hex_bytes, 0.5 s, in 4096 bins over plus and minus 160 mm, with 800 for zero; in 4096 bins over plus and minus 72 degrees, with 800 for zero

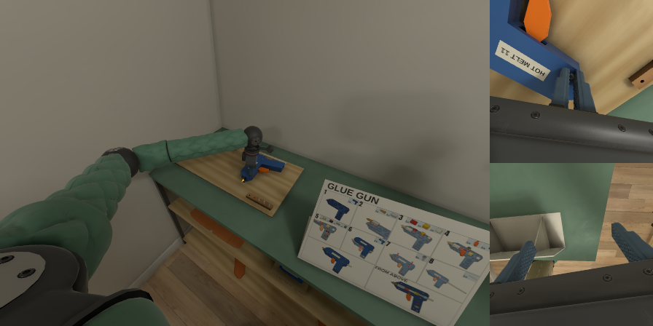R 722 313 273, 0 100 0, 94 0 -34, 110. L 30 624 664, 0 100 0, -12 0 -99, 8. Base. Head 20 40. Camera 1480, 0 65 76, 100 0 0

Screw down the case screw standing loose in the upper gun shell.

8008008008008008000008078098027FF801E98F19800800800800800
